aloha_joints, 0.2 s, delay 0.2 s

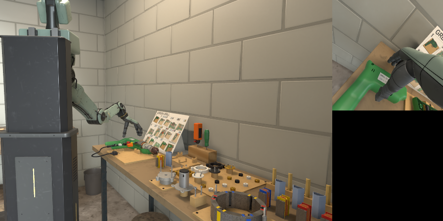R joints 15 51 52 -27 -76 46, 816 -269 69, 0 0 -100, 50 -87 0, 112, tips 19 -10 149, 27 122 150, 5 122 150, -16 122 145. Torso joints 644. Base. Camera -1029 -437 431, 99 -6 -9, -6 -100 1
[0.255, 0.882, 0.899, -0.463, -1.321, 0.806, 0.98, 0.019, -0.010, 0.149, 0.027, 0.122, 0.150, 0.005, 0.122, 0.150, -0.016, 0.122, 0.145, 0.644, 0.000, 0.000, 0.000]

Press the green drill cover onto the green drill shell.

[0.259, 0.868, 0.793, -0.467, -1.211, 0.852, 0.97, 0.019, -0.010, 0.149, 0.027, 0.122, 0.150, 0.005, 0.122, 0.150, -0.016, 0.122, 0.145, 0.644, 0.000, 0.000, 0.000]
